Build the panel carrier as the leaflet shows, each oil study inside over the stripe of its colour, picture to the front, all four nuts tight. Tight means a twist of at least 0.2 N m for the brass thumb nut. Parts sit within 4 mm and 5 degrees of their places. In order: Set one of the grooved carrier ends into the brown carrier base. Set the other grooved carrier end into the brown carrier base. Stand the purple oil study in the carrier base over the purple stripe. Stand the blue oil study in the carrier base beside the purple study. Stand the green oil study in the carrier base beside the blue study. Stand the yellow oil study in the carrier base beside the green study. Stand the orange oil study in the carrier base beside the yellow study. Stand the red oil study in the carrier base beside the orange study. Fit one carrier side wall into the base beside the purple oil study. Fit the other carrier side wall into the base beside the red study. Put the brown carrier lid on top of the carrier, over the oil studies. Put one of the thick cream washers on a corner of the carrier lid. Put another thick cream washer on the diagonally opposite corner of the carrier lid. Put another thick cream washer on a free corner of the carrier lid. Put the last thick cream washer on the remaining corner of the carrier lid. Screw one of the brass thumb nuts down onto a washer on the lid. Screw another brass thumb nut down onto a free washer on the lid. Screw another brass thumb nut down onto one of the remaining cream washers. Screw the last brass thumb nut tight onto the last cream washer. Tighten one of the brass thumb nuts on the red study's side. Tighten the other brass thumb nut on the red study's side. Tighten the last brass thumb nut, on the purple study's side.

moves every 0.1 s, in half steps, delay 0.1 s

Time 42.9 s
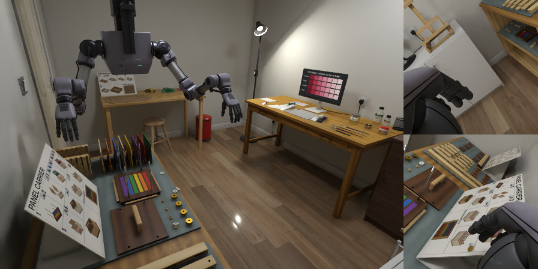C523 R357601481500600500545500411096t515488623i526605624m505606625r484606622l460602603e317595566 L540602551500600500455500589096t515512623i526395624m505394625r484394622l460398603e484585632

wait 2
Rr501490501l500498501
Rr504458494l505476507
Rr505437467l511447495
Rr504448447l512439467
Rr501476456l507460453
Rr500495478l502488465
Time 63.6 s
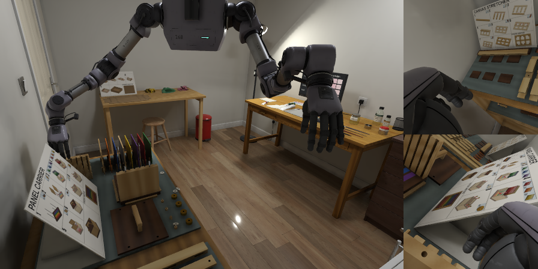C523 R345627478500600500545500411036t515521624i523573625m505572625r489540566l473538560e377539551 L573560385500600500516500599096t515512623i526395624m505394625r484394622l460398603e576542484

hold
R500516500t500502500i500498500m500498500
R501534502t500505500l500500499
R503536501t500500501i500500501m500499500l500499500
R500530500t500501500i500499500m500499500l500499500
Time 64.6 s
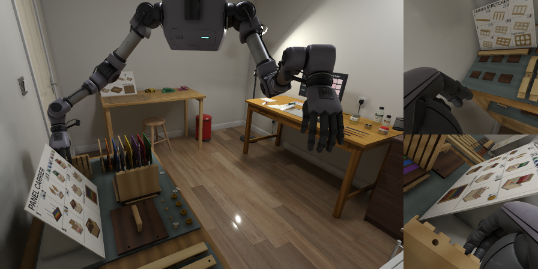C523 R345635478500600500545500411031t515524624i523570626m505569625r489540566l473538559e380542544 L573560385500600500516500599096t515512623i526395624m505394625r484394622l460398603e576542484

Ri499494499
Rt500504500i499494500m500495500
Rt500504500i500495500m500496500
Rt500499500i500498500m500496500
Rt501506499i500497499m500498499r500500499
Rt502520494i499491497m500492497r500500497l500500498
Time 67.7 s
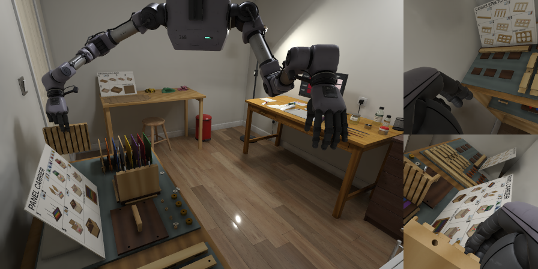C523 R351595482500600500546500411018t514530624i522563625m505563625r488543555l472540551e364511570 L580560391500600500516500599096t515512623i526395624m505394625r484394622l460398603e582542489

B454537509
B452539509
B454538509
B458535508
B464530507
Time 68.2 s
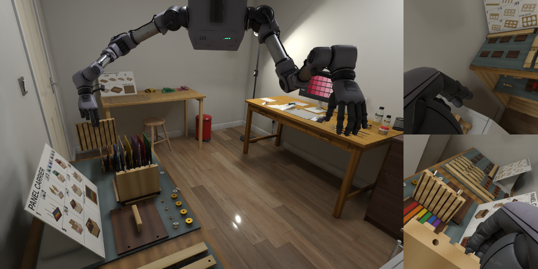C523 R380595500500600500549500413018t514530624i522563625m505563625r488543555l472540551e392511590 L612560418500600500512500599096t515512623i526395624m505394625r484394622l460398603e612542518

B470525506
B480516504
B491507502
hold
hold
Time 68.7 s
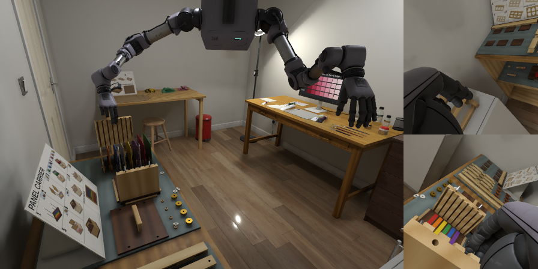C523 R392595509500600500550500414018t514530624i522563625m505563625r488543555l472540551e401511597 L626560430500600500511500599096t515512623i526395624m505394625r484394622l460398603e622542528

hold
Rt506534485
hold
hold
R518490488500502500500
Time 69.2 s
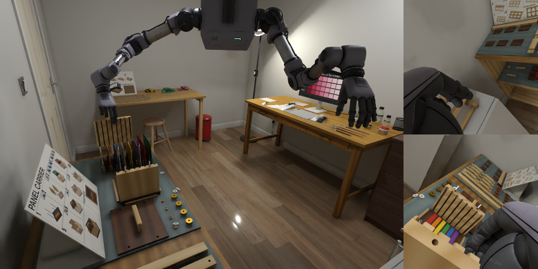C523 R392595508500600500550500414018t515530624i522563625m505563625r488543555l472540551e400511597 L625560429500600500511500599096t515512623i526395624m505394625r484394622l460398603e622542528

R538480474500504500500
R557472462499506498500
R566468454499508498500
R563470456499508498500
R557474462497506499500
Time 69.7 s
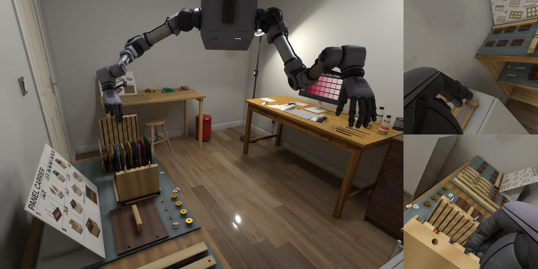C523 R403590501501600500546499411018t515530624i522563625m505563625r488543555l472540551e403516597 L625560429500600500511500599096t515512623i526395624m505394625r484394622l460398603e622542528

R538484474498504501500
R523494483500504500500
R510502492
R503506498
R500506500
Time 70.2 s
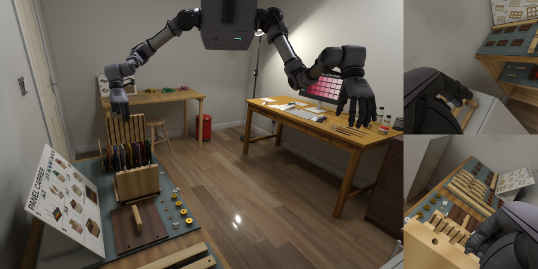C523 R412587494501600499542499409018t515530624i522563625m505563625r488543555l472540551e408525595 L625560429500600500511500599096t515512623i526395624m505394625r484394622l460398603e622542528

R499504498
hold
hold
hold
R498500501500498500500
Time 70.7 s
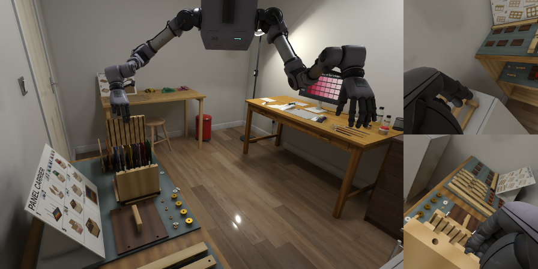C523 R412588494501600499543499410018t515530624i522563625m505563625r488543555l472540551e410527595 L625560429500600500511500599096t515512623i526395624m505394625r484394622l460398603e622542528

R498504501502494499500
R498508501
R500508500
R497508499
R497510499
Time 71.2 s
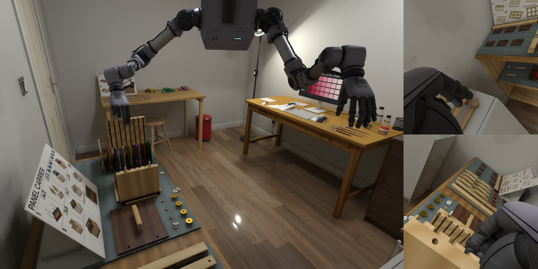C523 R412590494502600500545499411018t515530624i522563625m505563625r488543555l472540551e411529594 L625560429500600500511500599096t515512623i526395624m505394625r484394622l460398603e622542528

R500508500
hold
hold
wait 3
R499498498
hold
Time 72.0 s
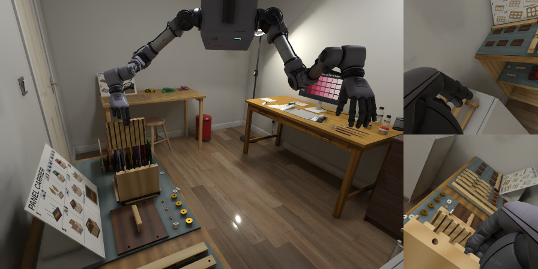C523 R412592494502600500545499411018t515530624i522563625m505563625r488543555l472540551e412530594 L625560429500600500511500599096t515512623i526395624m505394625r484394622l460398603e622542528

hold
Rt504533485
hold
hold
R497520499
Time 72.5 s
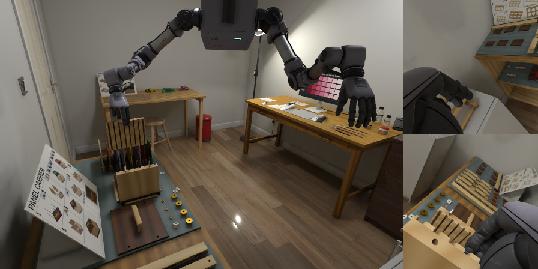C523 R412592494502600500545499411018t515530624i522563625m505563625r488543555l472540551e412530594 L625560429500600500511500599096t515512623i526395624m505394625r484394622l460398603e622542528

R497546499
R503562501
R502566499
R500570500
R500568500
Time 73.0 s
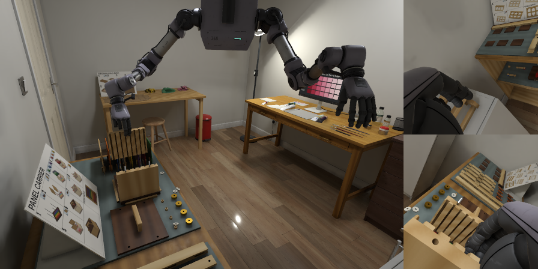C523 R412606494502600500545499411018t515530624i522563625m505563625r488543555l472540551e420539591 L625560429500600500510500599096t515512623i526395624m505394625r484394622l460398603e622542528

R500570500
R500566500
R500562500
R500556500
R499538498
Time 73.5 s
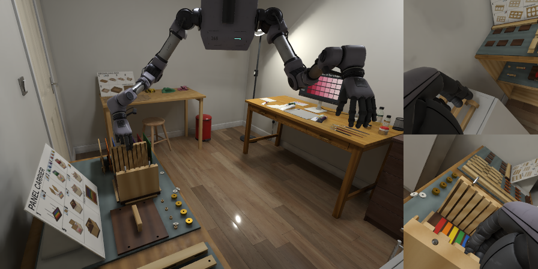C523 R412627494502600500545499411018t515530624i522563625m505563625r488543555l472540551e431548582 L625560429500600500510500599096t515512623i526395624m505394625r484394622l460398603e622542528

R499524498
R498510501
hold
hold
R499496498
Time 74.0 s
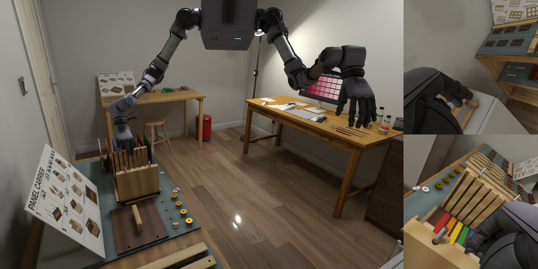C523 R412630494502600500545499411018t515530624i522563625m505563625r488543555l472540551e432549580 L625560429500600500511500599096t515512623i526395624m505394625r484394622l460398603e622542528

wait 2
Rt502518495i499490497m500491497
Rt501500500i500499500m500499500
Rt500499500i500501500m500501500
R498492501500502500500
R498472501500514500500t500501499i500501499m500501499
R497454504497528499500t500500499i500501500m500501500
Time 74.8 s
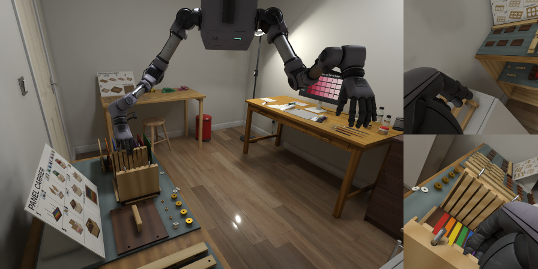C523 R412629494502600500544499410022t515528624i522565626m505565626r488543555l472540551e432549580 L625560429500600500511500599096t515512623i526395624m505394625r484394622l460398603e622542528

R497456515497538499500t500496500i500505500m500504500r500500501
R495466528497544499500t500494500i501506500m500506500r500498505l500499504
R494486547497550499500t500495501r500499505
R491500562498556501500r500499505l500499504
R491508574497560502500r500499506l500499504
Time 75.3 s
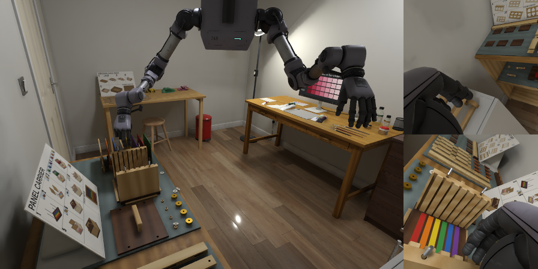C523 R411620500502600497509497400032t515523624i523570625m505570625r488541559l473539554e430546598 L625560429500600500511500599096t515512623i526395624m505394625r484394622l460398603e622542528

R489510575497562502500l500499504
R489510575497560502500r500499504
R489510575497562502500l500499502
R490510577497562502500
R490510572497560504500
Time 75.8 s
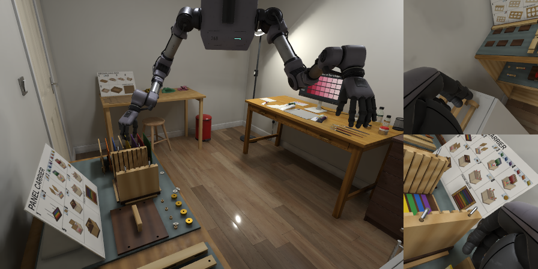C523 R408622522498600494448494415034t515522625i523571625m505571625r489540566l473538559e440544620 L625560429500600500511500599096t515512623i526395624m505394625r484394622l460398603e622542528

R489512563499554503500
R491516553499548503500
R494524535499538503500
R498534522501528502500
R499524507501516502500
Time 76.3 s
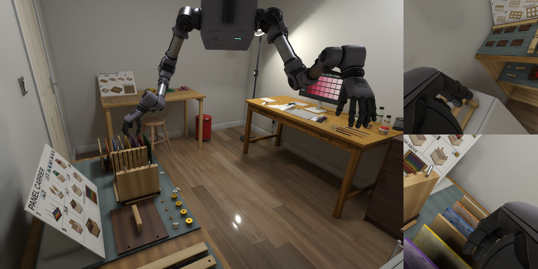C523 R405625535493600494418491443034t515522625i523571625m505571625r489540566l473537559e446545624 L625560430500600500511500599096t515512623i526395624m505394625r484394622l460398603e622542528

hold
hold
hold
R501512502t500502500i500499500m500499500
R501522502t500506500i500496500m500495500
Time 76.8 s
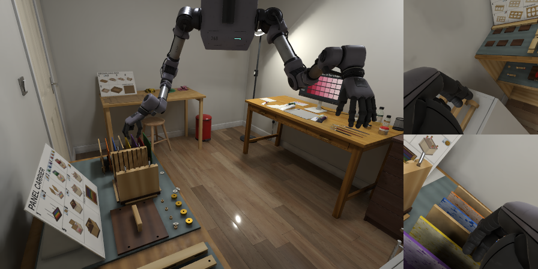C523 R405628536492600495415491449034t515522625i523571625m505571625r489540566l473537559e449547622 L625560429500600500511500599096t515512623i526395624m505394625r484394622l460398603e622542528

R503524501
R501522502t500505500i500496500m500495500
Rt500505500i500496500m500495500
Rt500504500i500496500m500495500
R500502500t500504500i500496500m500495500
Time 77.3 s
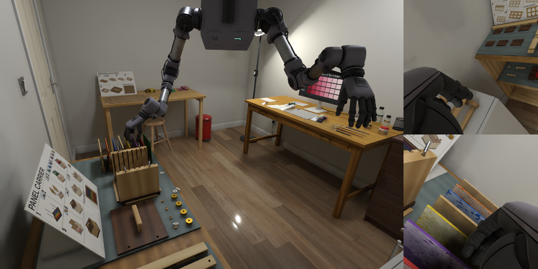C523 R406633537492600495415491449021t515529625i522566625m505565625r489540566l473537559e451549620 L625560429500600500511500599096t515512623i526395624m505394625r484394622l460398603e622542528

Rt500505500i500496500m500495500
R500500500t500505500i500496500m500495500
Rt500505500i500496500m500495500
Rt500505500i500495500m500495500
Rt500505500i500495500m500495500
